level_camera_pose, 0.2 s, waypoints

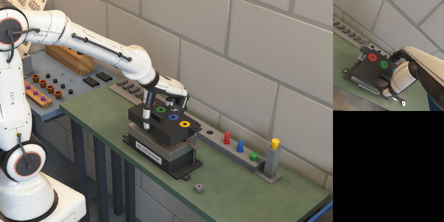R 7 911 1368, -1 100 1, 74 0 68, 113, tips 21 1 177, 34 136 179, 9 136 178, -14 60 80, -31 59 73. Base. Camera 1059, 1 54 84, 100 -2 0
R502728592499600501574500568113t500500500i500500500m500500500r500500500l500500500 B500500500

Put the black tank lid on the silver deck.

R502729592499600501574500568099t502541498i499481502m500478498l501500500
